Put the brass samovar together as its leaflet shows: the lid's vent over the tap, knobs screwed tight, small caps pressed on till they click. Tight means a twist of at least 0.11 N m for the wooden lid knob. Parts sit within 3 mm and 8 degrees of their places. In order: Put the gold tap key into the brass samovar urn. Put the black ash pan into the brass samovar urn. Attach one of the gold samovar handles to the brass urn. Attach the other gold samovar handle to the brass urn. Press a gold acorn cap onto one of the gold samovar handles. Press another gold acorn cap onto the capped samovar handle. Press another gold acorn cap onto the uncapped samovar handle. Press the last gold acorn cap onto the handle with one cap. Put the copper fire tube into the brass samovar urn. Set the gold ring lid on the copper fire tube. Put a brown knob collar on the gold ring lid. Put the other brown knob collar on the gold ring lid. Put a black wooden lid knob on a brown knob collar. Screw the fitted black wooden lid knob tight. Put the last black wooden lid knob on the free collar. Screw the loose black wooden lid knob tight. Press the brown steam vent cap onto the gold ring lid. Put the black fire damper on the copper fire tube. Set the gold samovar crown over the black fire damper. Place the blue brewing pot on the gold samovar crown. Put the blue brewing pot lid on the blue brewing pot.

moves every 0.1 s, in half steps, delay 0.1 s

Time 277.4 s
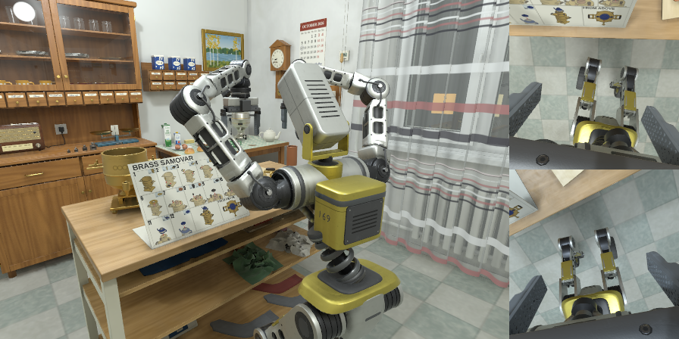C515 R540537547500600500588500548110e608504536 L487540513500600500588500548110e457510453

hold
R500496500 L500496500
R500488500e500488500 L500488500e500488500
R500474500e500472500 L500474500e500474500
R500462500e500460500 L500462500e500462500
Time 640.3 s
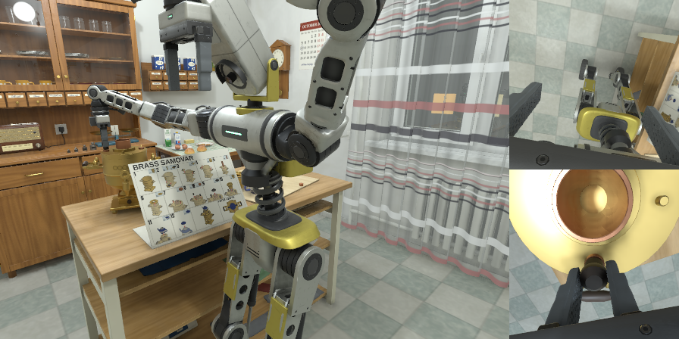C515 R341558566500600500551500414027e408526556 L470500393500600500438500579110e534468372

R500502500500500500500
hold
R500502500500500500510
R500502500500498500508
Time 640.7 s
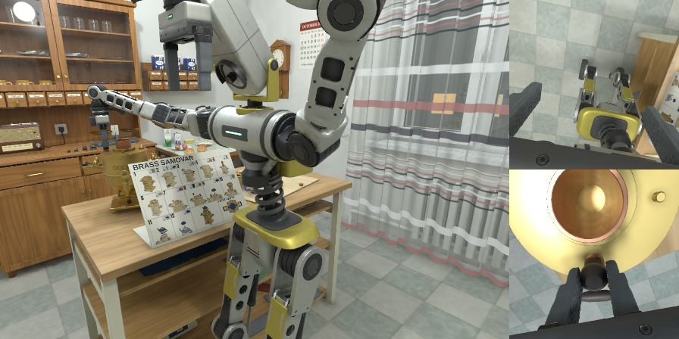C515 R341558566500600500549500413037e408527556 L470500393500600500438500579110e534469372

hold
R500498500
R500498500500492500500
R500498500500456500500
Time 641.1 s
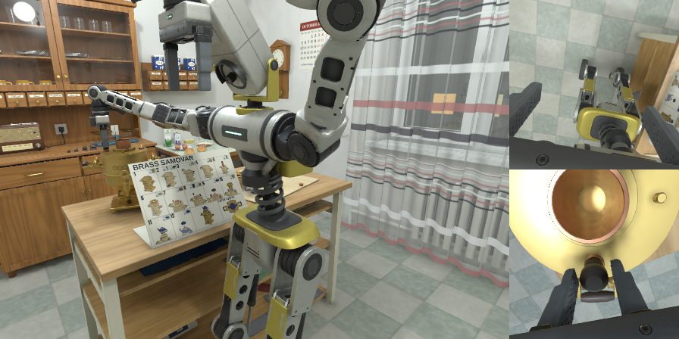C515 R341558566500600500550500413036e409527556 L470500393500600500438500579110e534469372

R500498500500418500500
R500500500500396500500
R500500500500392500500
R500500500500392500500
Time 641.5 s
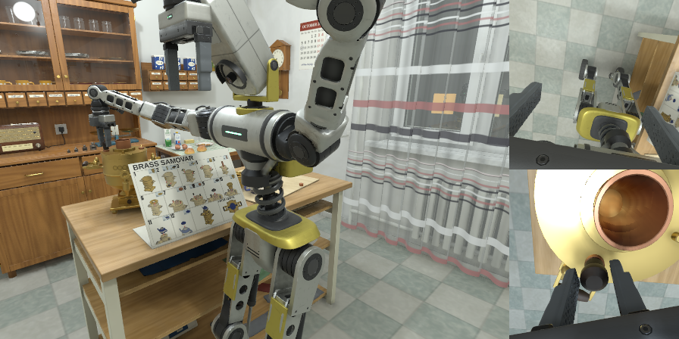C515 R341558566500600500590500456035e408527556 L470500393500600500438500579110e534469372

R500500500500392500500
R500500500500392500500
R500500500500392500500
R500500500500390500500
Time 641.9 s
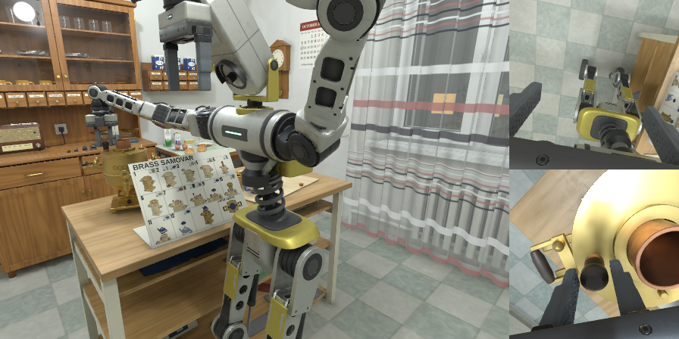C515 R341558566500600500591500542035e409527556 L470500393500600500438500579110e534469372

R500500500500390500500
R500500500500392500500
R500500500500392500500
R500500500500392500500
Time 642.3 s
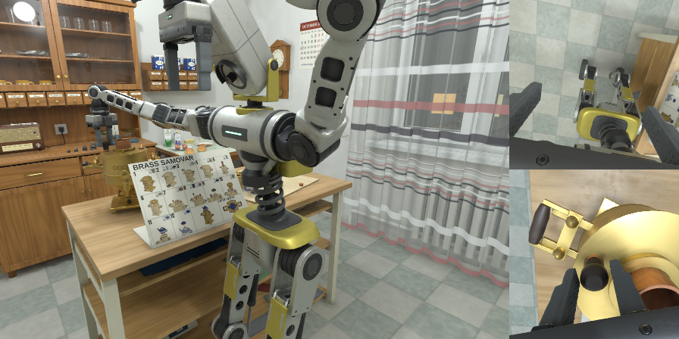C515 R341558566500600500543500590035e409527556 L470500393500600500438500579110e534469372

R500500500500392500500
R500500500500392500500
R500500500500392500500
R500500500500392500500
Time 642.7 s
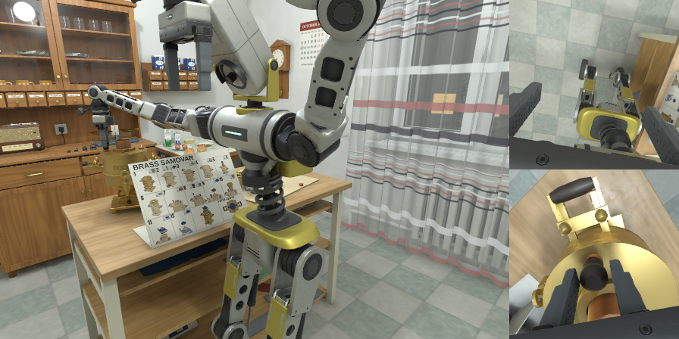C515 R341558566500600500457500590035e408527556 L470500393500600500438500579110e534469372

R500500500500390500500
R500500500500390500500
R500500500500392500500
R500500500500392500500
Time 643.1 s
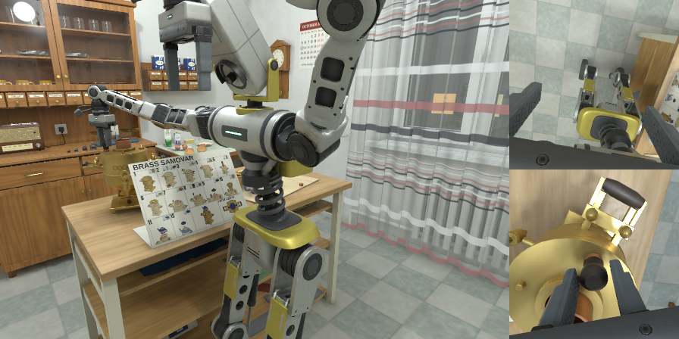C515 R341558566500600500409500541035e408527556 L470500393500600500438500579110e534469372

R500500500502392501500
R500500500501392503500
R500500500500392500500
R500500500500392500500
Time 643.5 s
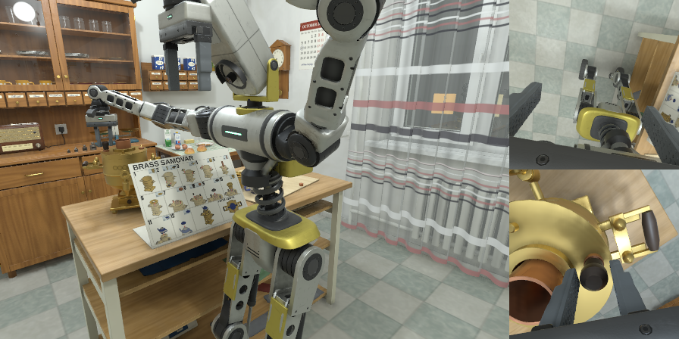C515 R341558566500600500407500464035e409527556 L470500393500600500438500579110e534469372

R500500500500398500481e504496502
R500500500500434500500
R500500500
hold
